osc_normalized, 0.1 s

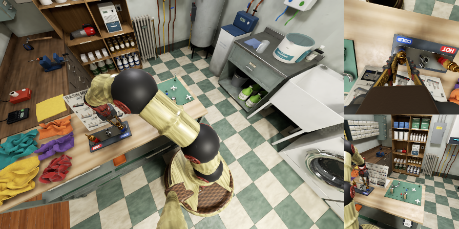R 510 394 125, -1 -1 -100, -31 95 -1, 24. Base. Camera 39 172 860, 46 -19 -86, -38 -93 1

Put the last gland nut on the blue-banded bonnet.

[-0.001, 0.003, -0.032, 0.000, 0.000, 0.000, 0.77, 0.000, 0.000, 0.000]
